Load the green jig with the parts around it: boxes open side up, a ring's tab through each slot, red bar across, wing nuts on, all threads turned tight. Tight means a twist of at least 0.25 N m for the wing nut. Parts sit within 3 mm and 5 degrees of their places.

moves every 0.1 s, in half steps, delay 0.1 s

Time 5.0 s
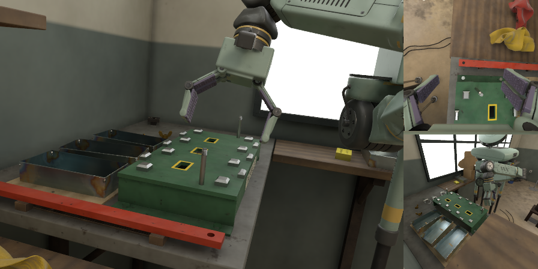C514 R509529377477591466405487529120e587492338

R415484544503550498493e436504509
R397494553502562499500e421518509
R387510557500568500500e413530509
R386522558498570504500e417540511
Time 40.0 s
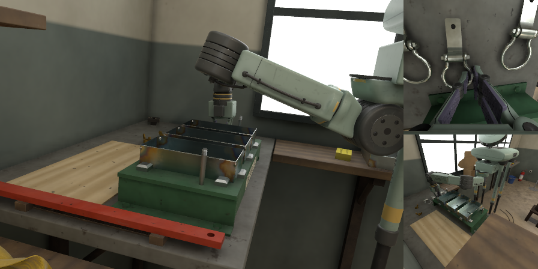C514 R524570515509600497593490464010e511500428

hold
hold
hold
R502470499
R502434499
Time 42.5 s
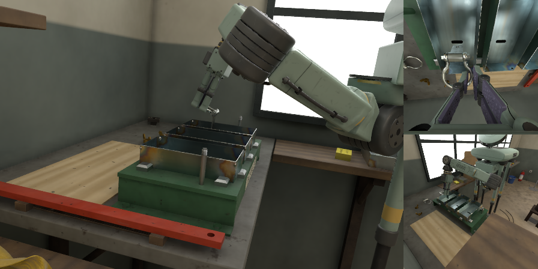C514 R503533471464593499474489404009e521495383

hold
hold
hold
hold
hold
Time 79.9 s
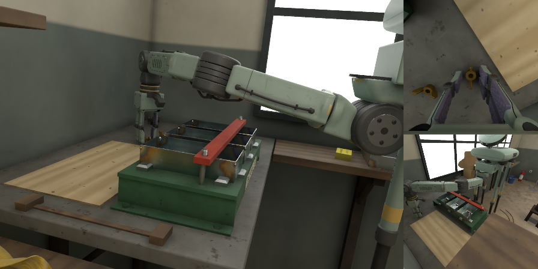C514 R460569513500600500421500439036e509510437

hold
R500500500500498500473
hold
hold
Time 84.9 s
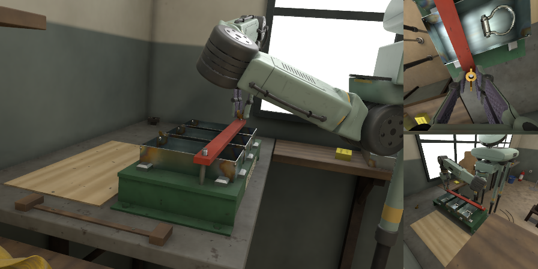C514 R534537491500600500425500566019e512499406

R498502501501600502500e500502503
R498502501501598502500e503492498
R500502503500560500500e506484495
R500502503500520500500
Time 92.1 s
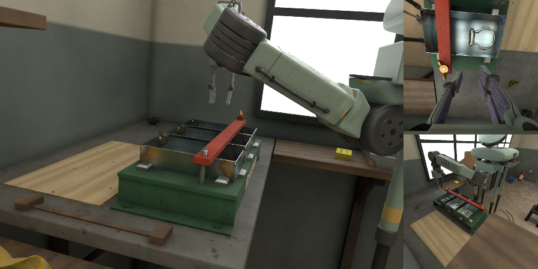C514 R515530497501600500403501526036e515491408

R410540583501560502500e481540586
R411540582501558502500e488538585
R413538580501556502500e498530588
R411538582502558503500e505526595
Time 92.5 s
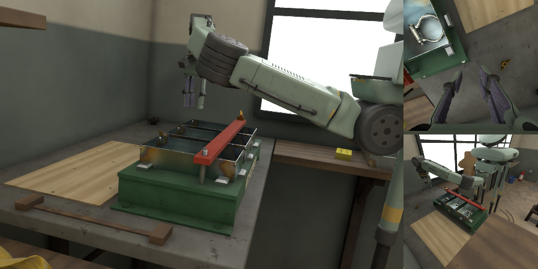C514 R496538515501600499423502564036e510500427

R410540583502558503500e514526603
R421542574501552504500e522522600
R435544560501542504500
R460548536502526503500
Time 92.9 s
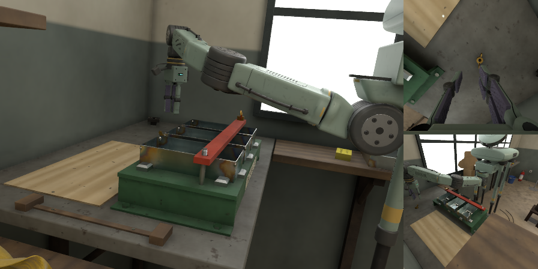C514 R478547532501600499455501589036e514506450

R484548515
R495532504
R497510500
R500500500501502502500
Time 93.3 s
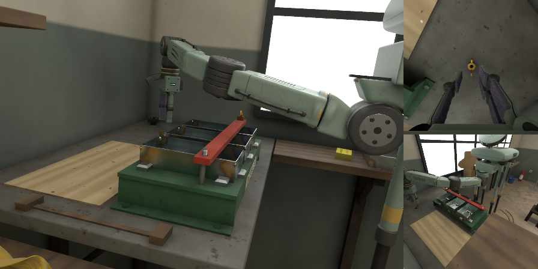C514 R474555535500600500462500593036e515511456

hold
hold
hold
hold
R498526501
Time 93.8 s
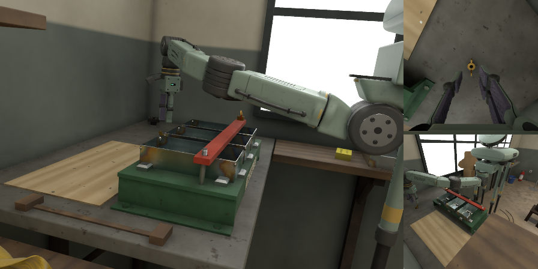C514 R474554535500600500463500593036e515511456

R497550502
R497560502
R498554501500502500500e494522495
R500540500
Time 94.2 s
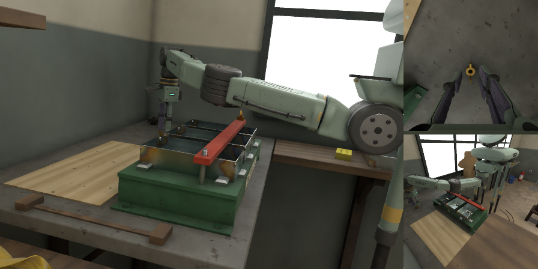C514 R474566535500600500464500593036e513517455

R500526500
R500514500
hold
hold
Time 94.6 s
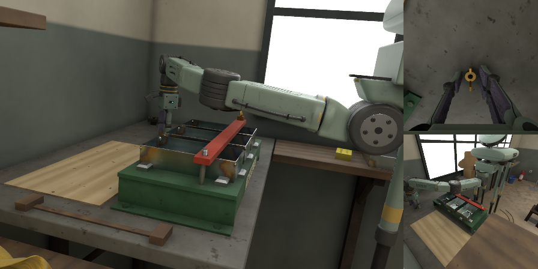C514 R474570535500600500464500593036e513518454

R500500500500500500473
hold
hold
hold
hold
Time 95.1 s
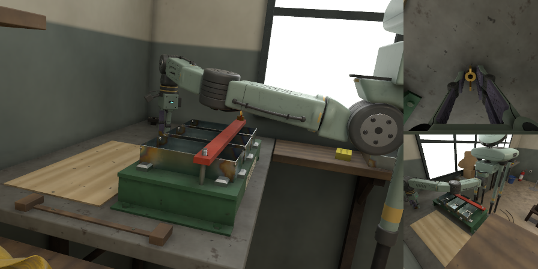C514 R474570535500600500464500593020e513518454

hold
hold
hold
hold
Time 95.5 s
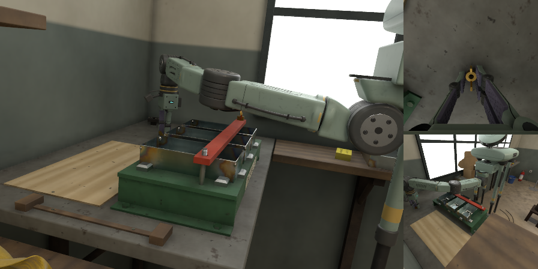C514 R474570535500600500464500593019e513518454

hold
R500476500
R499448498
R500414497500498500500
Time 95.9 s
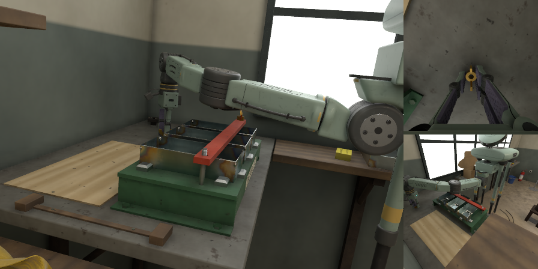C514 R473566535500600500464500593019e513518454

R504396489500496500500e512444506
R511402456500486500500e495446461
R516420416500474500500e478458410
R520450386499466498500e473474374
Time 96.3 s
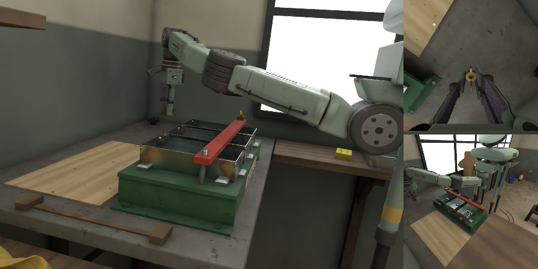C514 R475546529499600500457499590019e514507452

R524476372499462498500e477488360
R526488371500460497500e489494362
R527490365499458496500e502494362
R527488365498458497500e514494368
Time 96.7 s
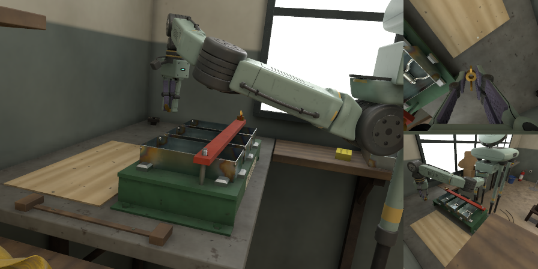C514 R481539497499600501430499571019e510503415

R528488367499458498500e523496370
R528488369499458498500e534494377
R526488368499458496500e554470377
R525488366499458496500e567464382
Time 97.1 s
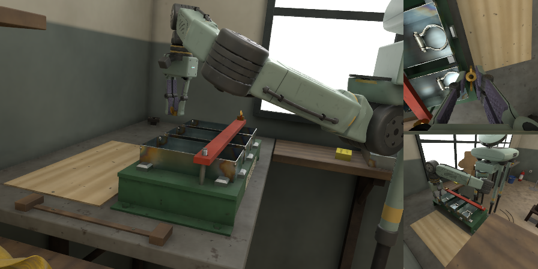C514 R487537468499600501411499546019e518499386

R528488367499458498500e571482389
R528488369499460498500e573496395
R526488368499460498500e579500403
R526488368499458498500e585502411
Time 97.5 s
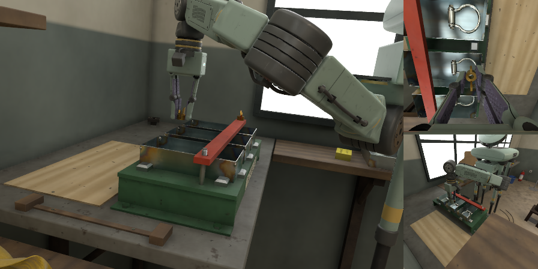C514 R492534443499600500402499520019e530497368

R526488368500458497500e591502419
R526488368500460497500e595506426
R526488368499460498500e598504437
R526488374499460498500e609480451
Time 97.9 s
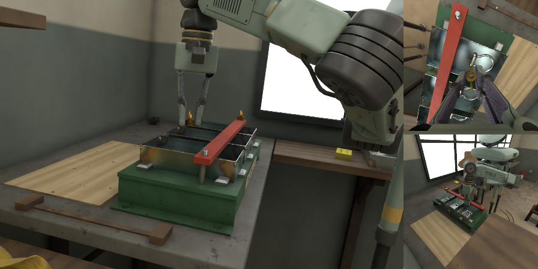C514 R498531414500600501401500489019e550498349

R523490383499462498500e603478463
R517504418498474501500e567498476
R509516453498486501500e536510485
R503514478
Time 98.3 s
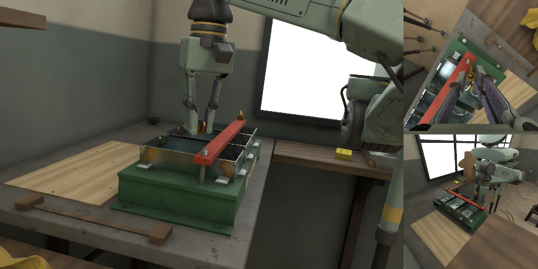C514 R502531392500600500406500465019e572496340

R502504493500498500500
R502500499
hold
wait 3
R506504498
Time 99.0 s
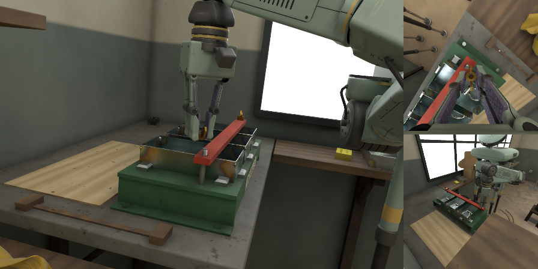C514 R502532391500600500407500464019e572497339

R514506495
R514508495
R509510495
R505510496
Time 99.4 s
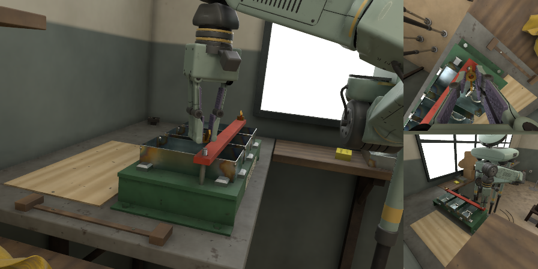C514 R505533390499600500407500464019e575499338

R503510498
R503512500
R501512502
R498512501
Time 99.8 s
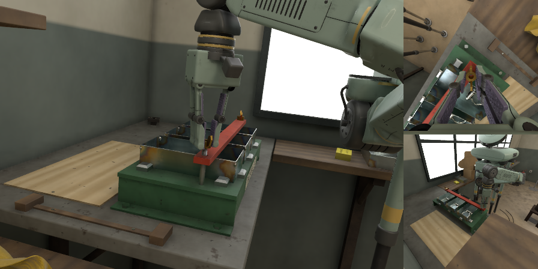C514 R505536389500600500407500464019e575500338

R499512498500506500500e500502500
R500506500500542500500e507488502
R500502500500582500500e500500500
R498502501500600500500e500500500
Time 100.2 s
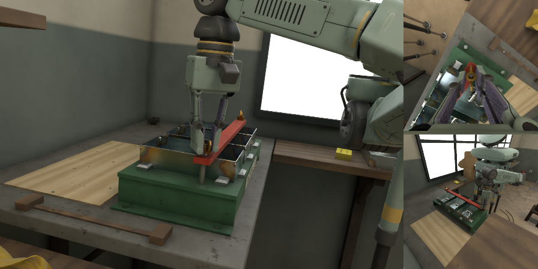C514 R505537389500600500401500485019e576500337

R498502501500606500500e500500500
R498502501500606500500e500498500
R498502501500604500500e496506498
R498502501500604500500e497502500
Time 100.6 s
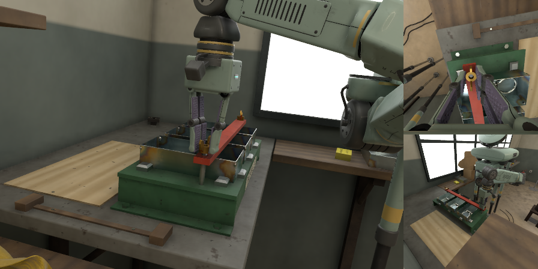C514 R505538389500600500414500552019e576499338

R498502501500596500500e500500500
R497502502500558500500
R497502502500522500500e500498500
hold
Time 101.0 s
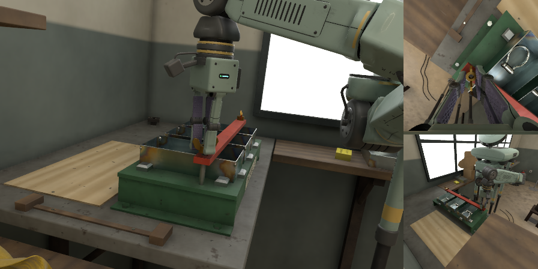C514 R505538389501600500462500593019e575500337

hold
R497502502501500502537
hold
hold
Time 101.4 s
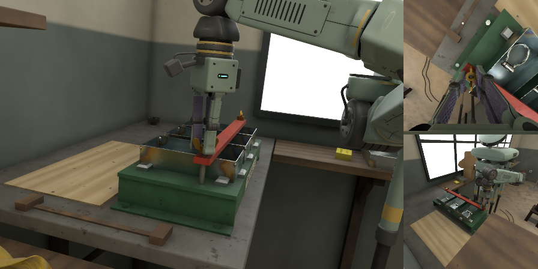C514 R505538389500600500464500593022e576499337

hold
hold
hold
hold
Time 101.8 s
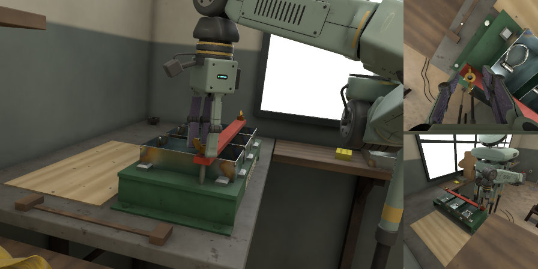C514 R505538389500600501464499593053e576500337

hold
R496500501500498500500
R469502509500492500500
R443504521500486500500
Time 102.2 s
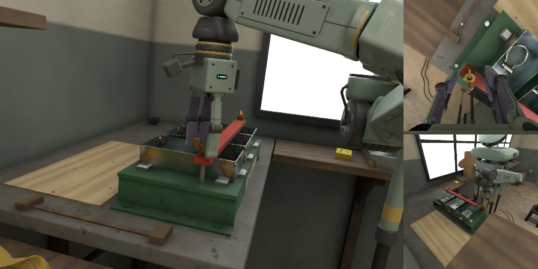C514 R504538390500600501463499593056e575500337

R447504536499482498500e444480526
R468502550500482500500e457474526
R500498556500482503500e481478518
R527500548500482503500e499484508
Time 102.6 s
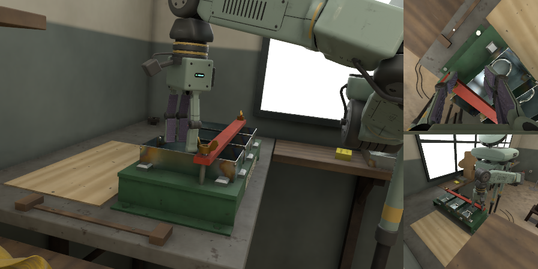C514 R496538400500600500450500586057e564495343

R547500522500482500500e528488493
R554498491502482499500e549494485
R540498461500482500500e555504480
R519500442500482500500e548508483
